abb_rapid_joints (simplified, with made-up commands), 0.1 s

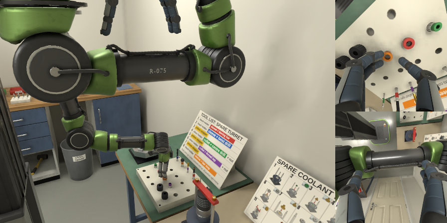R joints 0 79 129 0 111 0, 258 -224 1616, 0 0 -100, 100 0 0, 126, tips 0 -75 146, 12 74 147, -12 74 147. L joints -13 2 82 -38 -68 -106, 501 188 878, 0 0 -100, 64 77 0, 32, tips 0 25 146, 12 -24 147, -12 -24 147. Torso joints 812. Base. Camera 85 -691 1639, 41 82 -39, 90 -44 0
T_ROB_R: MoveAbsJ [0.4,79.2,129.5,0.4,111.3,-0.2], v10, fine, tool0;
T_ROB_R: g_MoveTo 126.1;
T_ROB_R: Set_thumb [0.0,-74.9,145.6];
T_ROB_R: Set_index [11.5,73.6,146.7];
T_ROB_R: Set_middle [-11.5,73.6,146.7];
T_ROB_L: MoveAbsJ [-13.2,1.6,81.6,-38.4,-68.0,-106.4], v10, fine, tool0;
T_ROB_L: g_MoveTo 31.9;
T_ROB_L: Set_thumb [0.0,25.1,145.6];
T_ROB_L: Set_index [11.5,-23.8,147.0];
T_ROB_L: Set_middle [-11.5,-23.8,146.5];
Set_torso [811.9];
Set_base [0.0,0.0,0.0];

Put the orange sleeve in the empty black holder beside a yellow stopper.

T_ROB_L: MoveAbsJ [-14.3,2.2,78.3,-39.2,-66.5,-103.3], v150, fine, tool0;
T_ROB_L: g_MoveTo 31.7;
T_ROB_L: Set_thumb [0.0,25.1,145.5];
T_ROB_L: Set_index [11.5,-23.9,147.0];
T_ROB_L: Set_middle [-11.5,-23.9,146.5];
